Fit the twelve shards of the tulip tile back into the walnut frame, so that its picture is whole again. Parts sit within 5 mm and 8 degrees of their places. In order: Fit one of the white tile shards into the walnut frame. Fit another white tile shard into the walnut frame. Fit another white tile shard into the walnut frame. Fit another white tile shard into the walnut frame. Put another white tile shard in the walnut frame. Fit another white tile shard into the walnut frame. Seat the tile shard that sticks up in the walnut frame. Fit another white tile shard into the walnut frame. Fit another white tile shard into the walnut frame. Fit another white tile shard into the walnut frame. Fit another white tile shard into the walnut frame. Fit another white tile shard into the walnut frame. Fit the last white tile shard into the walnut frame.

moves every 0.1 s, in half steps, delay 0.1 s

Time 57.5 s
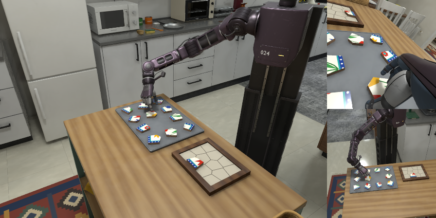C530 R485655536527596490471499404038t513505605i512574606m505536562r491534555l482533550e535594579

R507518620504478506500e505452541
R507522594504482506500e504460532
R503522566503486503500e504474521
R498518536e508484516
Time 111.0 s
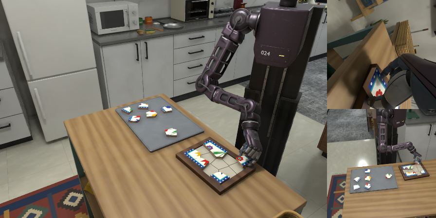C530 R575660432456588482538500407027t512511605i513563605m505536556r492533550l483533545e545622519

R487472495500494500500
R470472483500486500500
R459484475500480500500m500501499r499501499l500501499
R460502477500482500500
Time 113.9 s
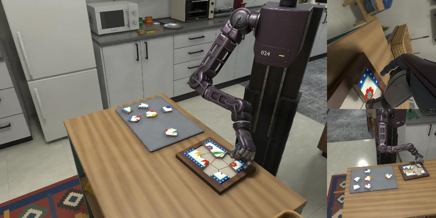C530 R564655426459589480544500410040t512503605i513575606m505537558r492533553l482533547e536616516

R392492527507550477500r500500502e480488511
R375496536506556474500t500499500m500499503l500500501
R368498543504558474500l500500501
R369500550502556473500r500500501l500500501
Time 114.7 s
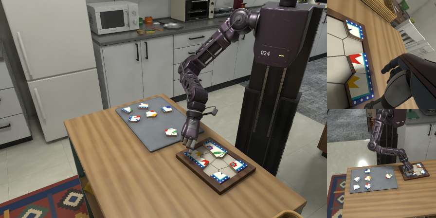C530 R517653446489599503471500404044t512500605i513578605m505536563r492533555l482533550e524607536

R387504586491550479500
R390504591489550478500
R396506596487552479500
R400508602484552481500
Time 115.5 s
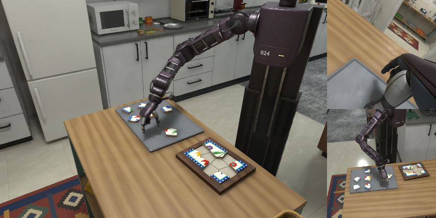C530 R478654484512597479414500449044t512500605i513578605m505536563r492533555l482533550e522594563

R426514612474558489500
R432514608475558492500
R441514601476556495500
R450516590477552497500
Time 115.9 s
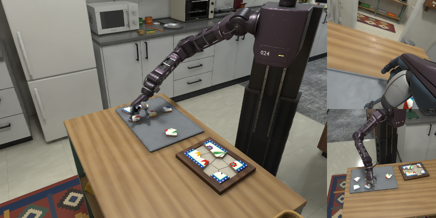C530 R464655507503590456400500492044t512500605i513578605m505536563r492533555l482533550e528594572

R463520569481540499500
R475522546487528499500
R485518522494516500500
hold
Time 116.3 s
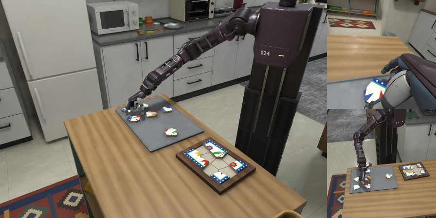C530 R460657515495586449400500509044t512500605i513578605m505536563r492533555l482533550e534598574

hold
hold
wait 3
R494508498
hold
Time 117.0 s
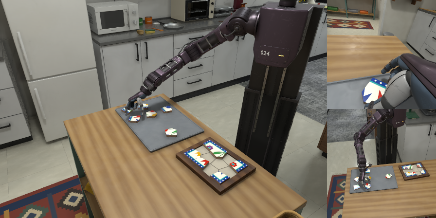C530 R459658515495586449400500510044t512500605i513578605m505536563r492533555l482533550e534599573

hold
hold
R496522500498498499500
R496538500
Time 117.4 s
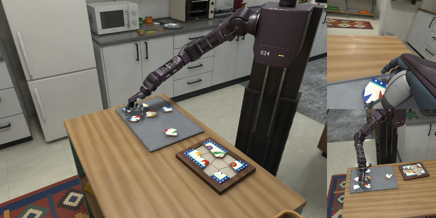C530 R459659515495586449400500510044t512500605i513578605m505536563r492533555l482533550e534599573

R494540500
R494530500t500505500i500495500
Rt500511500i500489500
R496512500t500511500i500489500
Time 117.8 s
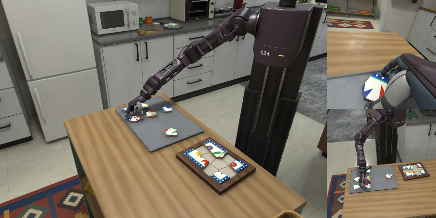C530 R459663515495586449400500509037t512505605i513573606m505536563r492533555l482533550e534601570

Rt500510500i500489500
R496508500t500499500i500498500
Rt500504500i500494500m500500498r500501498l500500498
R496504500t501507500i501492499m500500497r500500497
R496490498
R499472491500498500500t501510499i501490499m500500497r500500498l501500498
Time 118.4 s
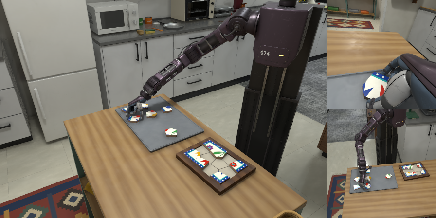C530 R459663515495586449400500509033t513507605i513568605m505536560r492533553l482533548e534601571

R511468463500490500500t500511499m500500497r500500498
R524472430500484500500r500500498l501500498
R537482398498478499500m500500497r500500498l500500498
R548490381498474499500
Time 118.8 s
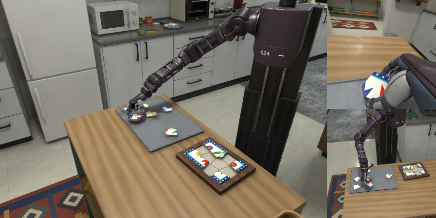C530 R464656503499586448400499500032t512508605i513569605m505536557r492533551l483533546e534602570

R558496374501472498500m500500497r500500498l500500498
R561496376501474498500
R567498378500476500500e506536444
R572498382498476499500m500501499r499501499l500501499
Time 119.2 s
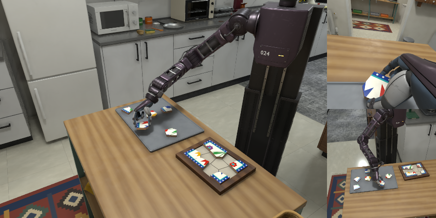C530 R477655478509586450401500483032t512508605i513569605m506536554r492533549l482533544e533608560

R578500387498476499500
R583500391498476499500
R588502395500476500500
R593502400500476500500t501510499m500501499r500501499l500501499
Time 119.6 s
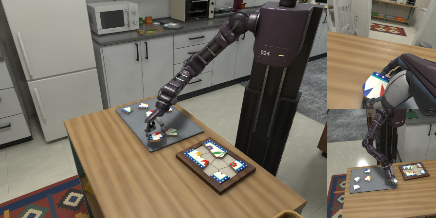C530 R492654458516586451405500469033t512508605i513569605m505537553r491534548l482534544e536614548

R598504404500476500500
R602506410499476497500
R606508416501476498500
R608508421500476500500e536526433
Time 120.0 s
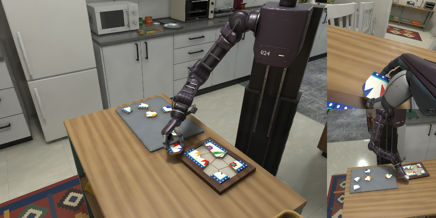C530 R513654439524586455411500454033t512508604i513569605m505538552r491535547l482535543e541620535

R608506430498476499500e539522436
R601508442498478499500e539518442
R581510455500482500500
R557514471500486500500
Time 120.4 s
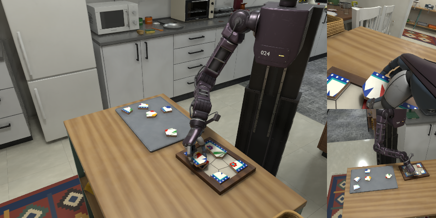C530 R536656424530586459420500440033t512508604i513569605m505538552r492535547l482535543e547623526

R529510486
hold
hold
hold
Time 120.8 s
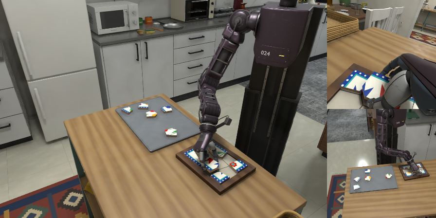C530 R540657422532586460422500437033t512508604i513569605m505538552r492535547l482535543e548624524

hold
hold
R498502504
hold
R498502504
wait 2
R503506503502500501500
R507512505
R507522503502500501500
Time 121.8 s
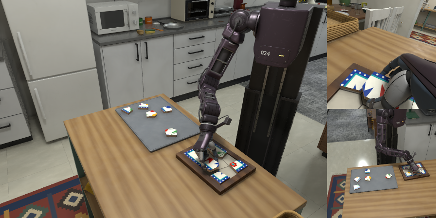C530 R540657423532586461422500437033t512508604i513569605m505538552r492535547l482535543e549624525

R501526503
R499520502
hold
hold
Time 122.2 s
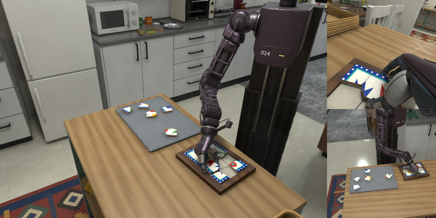C530 R541661423531587461422500437033t512508604i513569605m505538552r492535547l482535543e550624524

hold
R496502500
R493502497500502500500t501508500i500492499r500501500
R493500497t500503500i500497500
Rt500499500i500501500r500499500
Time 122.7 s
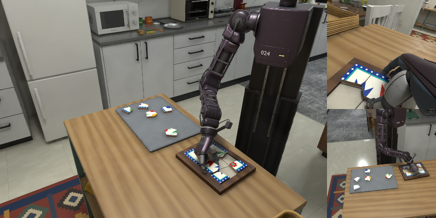C530 R540661422531587461422500438034t512507604i513569605m505538552r492535547l482535543e550624524

R497500501t500497500i500503500r500499500
R499500502t500495500i500505500
R499498502
R497494503t500498500m500499504r500500502l500499502
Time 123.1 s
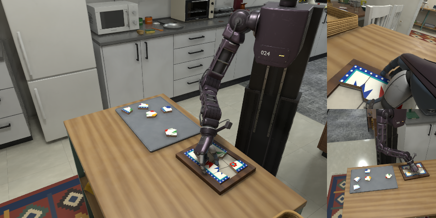C530 R540660422531587461421500438039t512504604i512573605m505538552r492535548l482535543e550624524

R494480504500502500500m500498506r500499505l500499505
R488466508500506500500t500502500i500499500m500499509r500499508l501498507
R466470525500524500500i501500500m500500505r500500504l500499503
R439484544500544500500i501500500m500500504r500500502l500500501
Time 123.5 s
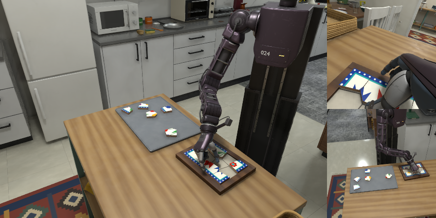C530 R537655424528587459418500443039t512504604i513574605m505537561r492534554l482533549e550624525

R418496564500558500500i500501500r500500501l500500501
R406498576500566500500i499500500e539514516
R402500587500568500500
R400502593502568501500
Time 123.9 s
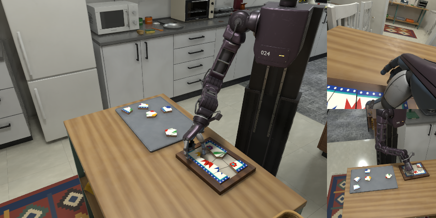C530 R522653436512587451403500477039t512504604i513574605m505536562r492533555l482533550e555627531

R401504600502568501500
R406504604502566501500e524506505
R410504610500564500500e517504507
R413506614500562500500e513504505
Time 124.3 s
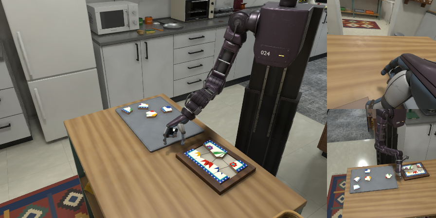C530 R502653455489587452402500522038t512504604i512574605m505536562r492534555l482533550e558627534

R420508617502560501500e514504503
R426508619503560499500e523506492
R432506624503560499500e529508482
R440508627500562500500
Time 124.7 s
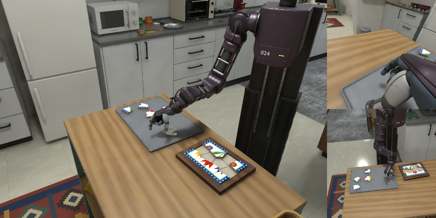C530 R485653482469587461423501563038t512504604i512574605m505536562r492534555l482533550e561628535

R445510629502562501500e522506472
R451510631502564501500e523506455
R457510632503564499500e520504441
R464512632503566499500e509500437
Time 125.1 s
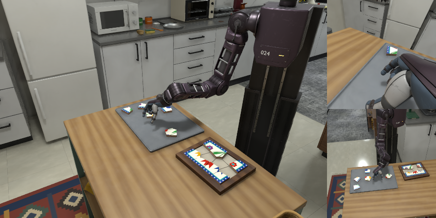C530 R475654508456587478456500590038t512504604i512574605m505536562r492534555l482533550e562629529

R470512632501568498500e494494435
R477514627501570498500e482490439
R482514618503566499500e471484443
R485514602503560499500e466482452
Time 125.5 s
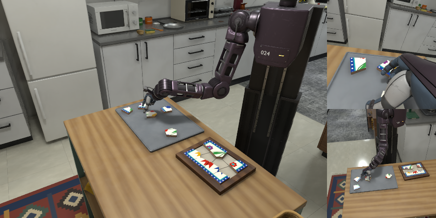C530 R470655535451587500501501600038t512504604i512574605m505536562r492534555l482533550e557626519

R489514575502548501500e472482458
R493516553500536500500e480486464
R496514526e497492475
R496510509501506498500e509500484
